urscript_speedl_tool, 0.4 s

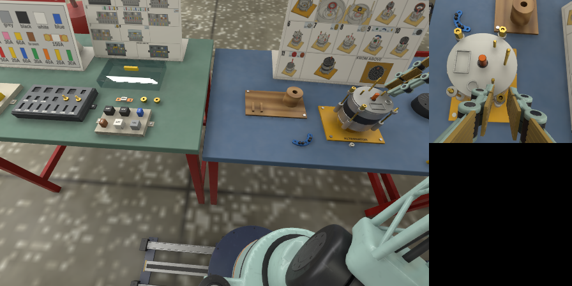R 633 466 520, -43 90 8, 17 0 99, 24. Base. Camera 1443, 0 85 53, 100 0 0

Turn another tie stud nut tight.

speedl(in_tool([0.004, 0.002, 0.003, 0.09, -0.69, -0.34]), a=5)
rq_move(221)
set_base([0.000, 0.000, 0.000])
